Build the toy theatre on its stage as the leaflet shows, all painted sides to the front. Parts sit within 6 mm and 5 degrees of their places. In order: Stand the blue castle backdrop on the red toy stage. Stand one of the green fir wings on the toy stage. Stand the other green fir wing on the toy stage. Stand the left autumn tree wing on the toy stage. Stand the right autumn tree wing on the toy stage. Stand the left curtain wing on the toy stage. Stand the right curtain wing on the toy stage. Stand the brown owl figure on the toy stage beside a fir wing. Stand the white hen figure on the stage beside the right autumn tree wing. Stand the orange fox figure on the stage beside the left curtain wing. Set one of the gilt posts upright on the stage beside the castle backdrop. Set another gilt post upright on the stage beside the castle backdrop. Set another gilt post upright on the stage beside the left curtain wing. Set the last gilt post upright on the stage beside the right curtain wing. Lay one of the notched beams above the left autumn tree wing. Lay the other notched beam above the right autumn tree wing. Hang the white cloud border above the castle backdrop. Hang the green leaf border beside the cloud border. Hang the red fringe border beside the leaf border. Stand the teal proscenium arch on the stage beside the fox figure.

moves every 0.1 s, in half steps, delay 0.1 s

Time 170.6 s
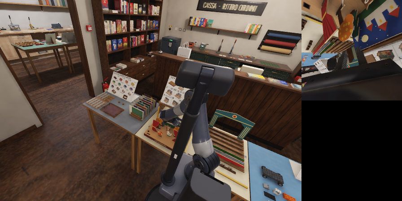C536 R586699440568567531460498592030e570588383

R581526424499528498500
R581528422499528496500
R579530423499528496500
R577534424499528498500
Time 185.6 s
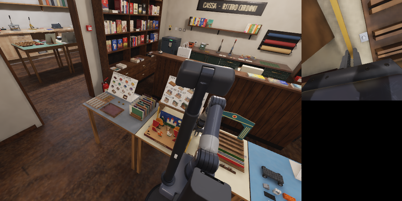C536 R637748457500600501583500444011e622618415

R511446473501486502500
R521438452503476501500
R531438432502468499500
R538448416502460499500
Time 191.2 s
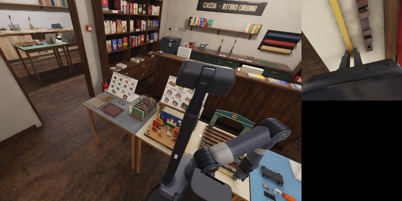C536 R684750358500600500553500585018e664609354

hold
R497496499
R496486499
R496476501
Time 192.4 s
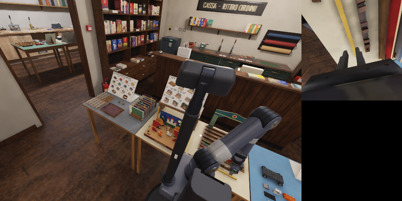C536 R674738363514599490553501585024e651598362

R469494520490500484500
R469496520491500486500
R466496523490500484500
R457496528488500479500
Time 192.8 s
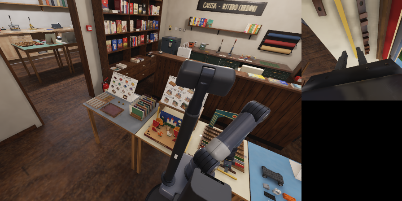C536 R666737368525595483553501585030e645597372

R448498533486500473500
R445502537486502473500
R447508536487502475500
R451516530487500477500
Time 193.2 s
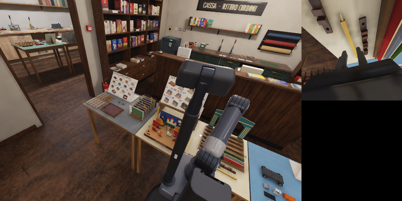C536 R654737376545585472553500585030e631603397

R463522522489500483500
R477528513494500489500
R489528506496500495500
R496518501
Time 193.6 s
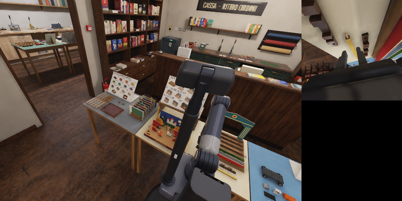C536 R648742380552579468553499585030e623611410

hold
hold
R501498497
hold
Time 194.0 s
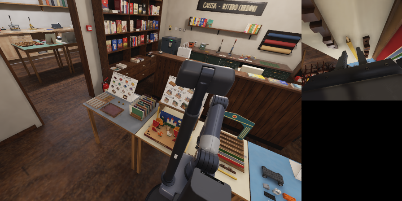C536 R648744380553579468553500585030e622614412

R499502498
R500514500
R500522500
R499522498
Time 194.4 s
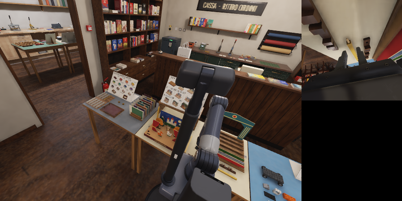C536 R648746380552579468553500585030e623616413

R499518498
hold
hold
R501500497502502499470
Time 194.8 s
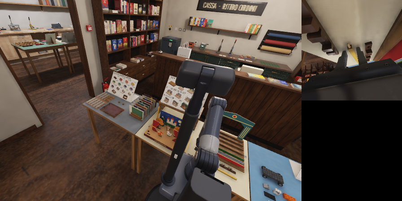C536 R648749380552579467553500585030e624620416

hold
R500500500500500500500
hold
hold
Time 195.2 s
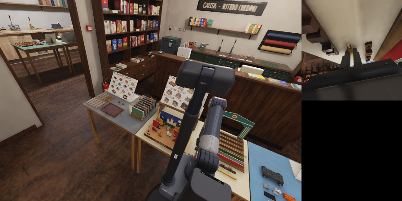C536 R648749380552579468553499584011e624620416

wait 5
R501498497
hold
R501500497
hold
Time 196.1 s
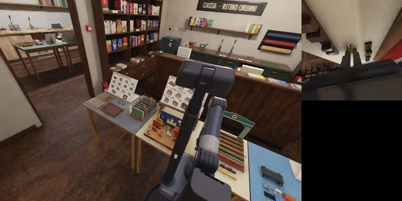C536 R648749380552579468553499584011e624620415

hold
R499486498
R497470499
R487456505504504501500
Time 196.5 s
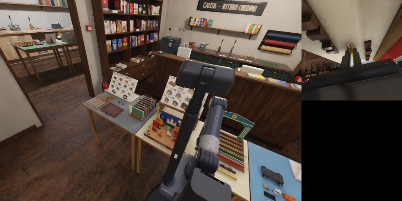C536 R648747380552579468554499584011e624619415

R471448515510508503500
R448444527518514504500
R426442537525520506500
R414446544528522507500
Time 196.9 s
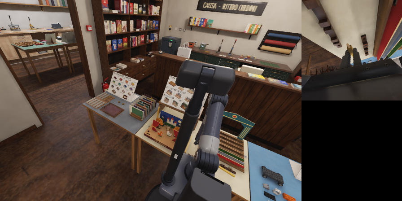C536 R639735385548583472560492579011e615605407

R408452546528524507500
R407456548531524508500
R407458548532524507500
R407458548532526507500
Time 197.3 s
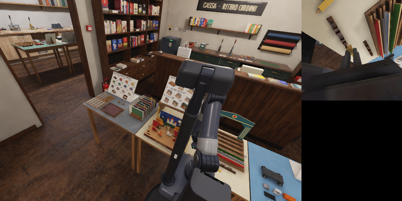C536 R619725395540590484573479565011e597590392

R406458551533526509500
R408460550531524510500
R407460548531524508500
R405458549532526507500
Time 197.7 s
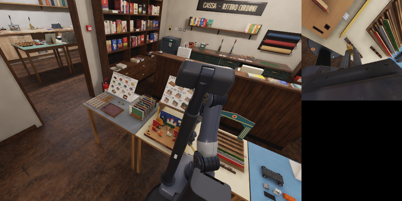C536 R595714407533595502586470540011e585581374

R408460550534526507500
R409460554534524507500
R408460556535524509500
R411460553532524507500
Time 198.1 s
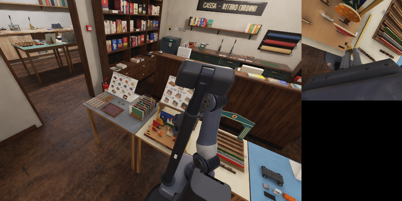C536 R577706417530594518593467519011e581579368

R411460555534524507500
R411462555534524507500
R411462555535524509500
R410464558535524509500
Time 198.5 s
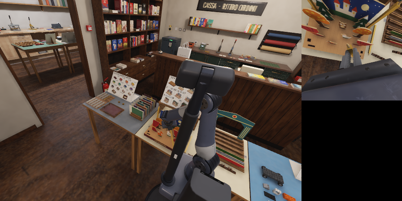C536 R556698429530589535595471492011e575580367

R412466557537524508500
R411468560539524507500
R411472560539524507500
R409478560539524507500
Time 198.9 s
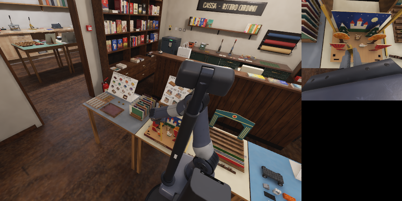C536 R536691441534578553593481468011e564584370

R412486557539524507500
R428502547532520507500
R443518537528514507500
R468526522517508505500
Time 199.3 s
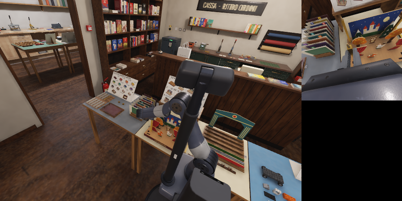C536 R518690453540565565586497450011e549595377

R488526508507504502500
R498516501
hold
hold
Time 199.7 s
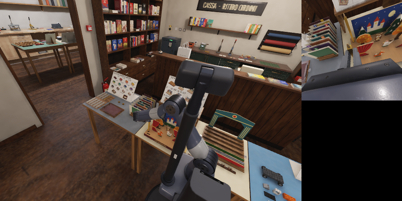C536 R515694455541562567585501447011e542601380

hold
hold
hold
R504498501
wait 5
R502500499
R502504499
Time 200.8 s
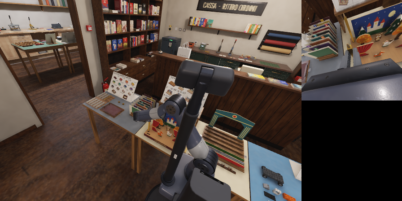C536 R515694455541562567585501447011e542600380

R502508499
R501510497
R503510497
R504510499
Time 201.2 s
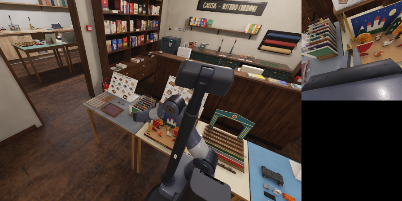C536 R515696455541562567585501447011e542601380

R502510499
R502510499
R502508499
R502508499
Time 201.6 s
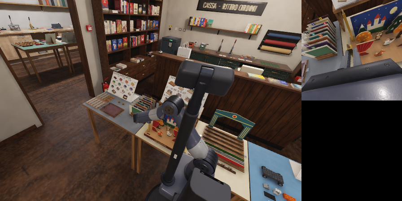C536 R515698455541562567585501447011e541602381

R502508499
R502508499
R502508499
hold
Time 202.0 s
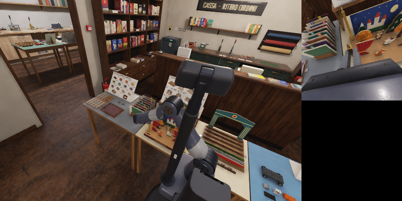C536 R515700455541562567585501447011e540603381

hold
hold
R501498497500500500513
hold
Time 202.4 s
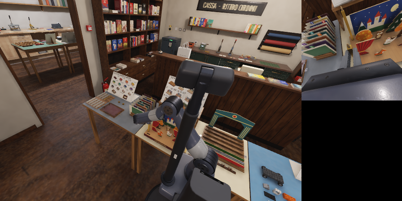C536 R515701455541562567585501447011e540604382

hold
hold
R502490499
R502476499
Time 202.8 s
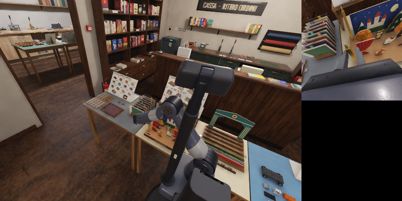C536 R515701455541562567585501447024e540604382

R503464497501500502500
R503456497499500503500
R504456494497498503500
R508460493498500505500
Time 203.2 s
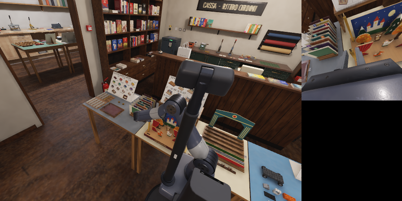C536 R516692454540563567585502448024e544598378

R517466489498500505500
R526468489495500504500
R541472483491500505500
R558480479488500508500
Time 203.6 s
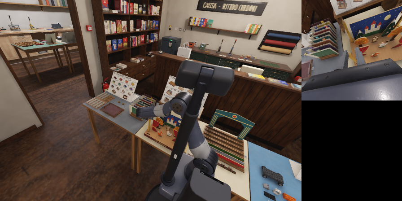C536 R519685452538566565585503448024e549594376

R576494475485500512506
R590508472483500512500
R597518469481500513500
R597524469479500514500
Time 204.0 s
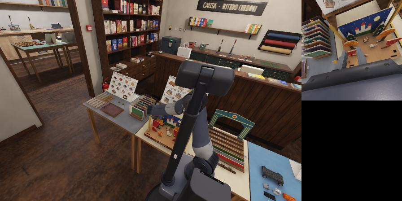C536 R537685447531576557585504448030e563585371

R598526471479500514500
R596528472481500513500
R596530472481500511500
R595530470481500511500
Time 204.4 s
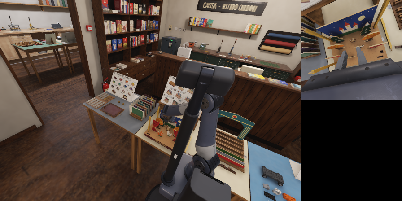C536 R558692441523587545585505448030e577580367

R595530470481500513500
R597532469481500513500
R593534469481500511500
R590536466479500512500
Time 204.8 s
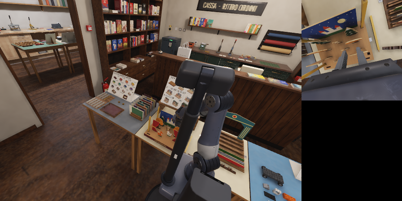C536 R579699435514594532585506447030e586578365

R579542465479500512500
R566546464481500511500
R552556460480498509500
R541568455478498510500
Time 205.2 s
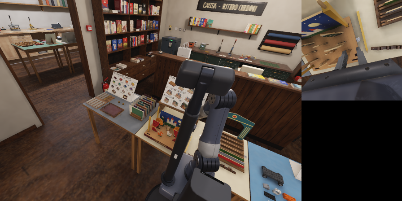C536 R596710426504599515584505446030e594580373

R531578455476498511500
R522584454474498511500
R514590457476498511500
R508592463480498509500
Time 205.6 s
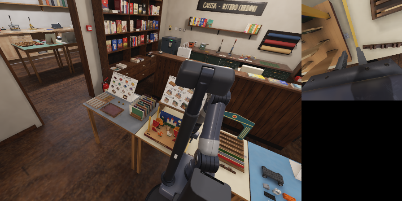C536 R601726418496600499585503447030e599587387

R503584471485500505500
R500568483491500503500
R499540492
R501516496
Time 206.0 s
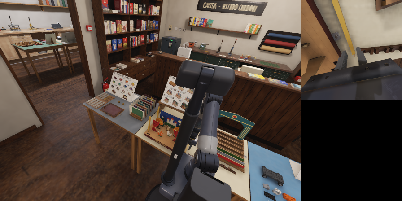C536 R602744413492599489585501447030e604601406

R501502497500500500500
hold
R500498500
R500504500
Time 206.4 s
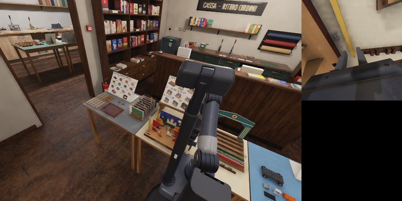C536 R602745413492599489585501447030e605603408

R500516500
R502524499
R502522499
R501514497
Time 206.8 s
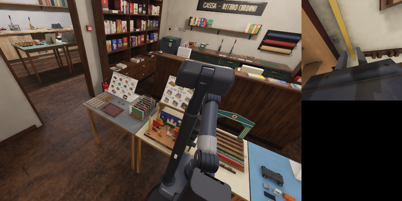C536 R602749413492599488585501447030e606607411

hold
hold
R499498498500500500470
hold
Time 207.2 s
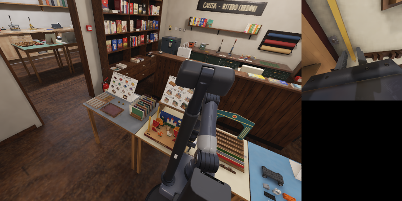C536 R602750413492599489585501447030e606608412

hold
hold
hold
hold
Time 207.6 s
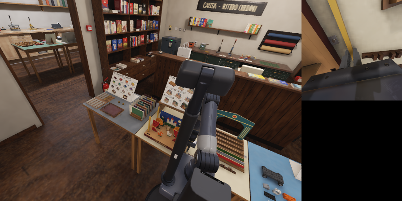C536 R602750413492599489585501447011e605607412

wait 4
R499500498
hold
hold
R499486498
R499470498501502502500
R495448498498508511500
R490430495494518524500
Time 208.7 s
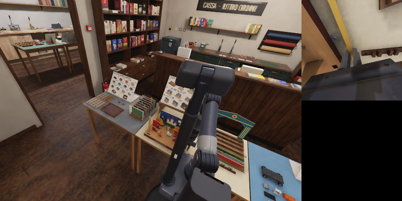C536 R601743413489599488583503445011e606602407

R482422496490528538500
R475424494489534546500
R473428497488538551500
R474432499487538553500
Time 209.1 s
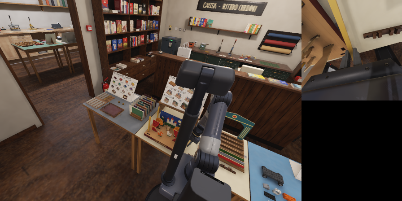C536 R596727412456589488563521426011e614594395

R475434501488538555500
R475436501488540555500
R477436500488540555500
R479438501487538553500
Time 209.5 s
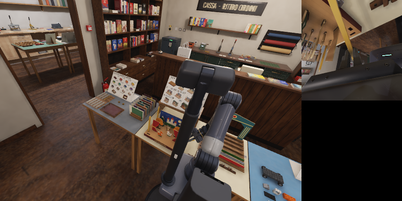C536 R591714413425567497532532411011e621595392

R480438503487538553500
R480438503487538553500
R482438502488540555500
R484442504488540555500
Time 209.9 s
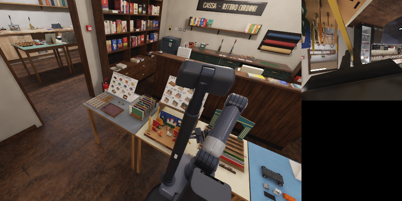C536 R587701414407533517493529404011e631598391

R485448505487538553500
R487456505488536551500
R489478506492532548500
R491498505493528541500
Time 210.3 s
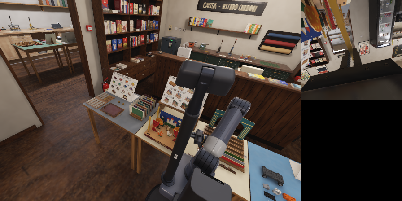C536 R584691415409499542458511410011e640605392

R494516502496518525500
R497524499497508510500
R497516499
hold
